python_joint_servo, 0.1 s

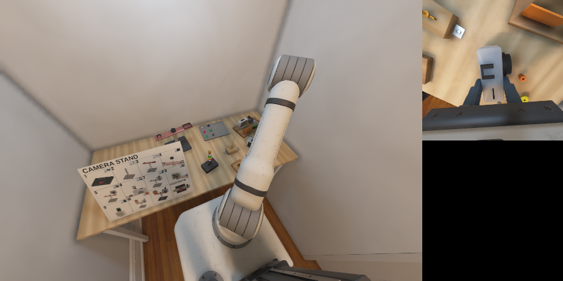R joints 48 42 109 1 30 -83, 406 -376 66, 1 0 -100, 57 -82 0, 40. Torso joints 507. Base. Camera -5 121 774, 59 -25 -77, -38 -92 0
arm.servo_j([0.830, 0.724, 1.896, 0.011, 0.519, -1.452])
arm.gripper.move(0.040)
torso.move(0.507)
base.move(0.000, 0.000, 0.000)

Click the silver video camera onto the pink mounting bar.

arm.servo_j([0.830, 0.709, 1.899, 0.010, 0.530, -1.452])
arm.gripper.move(0.030)
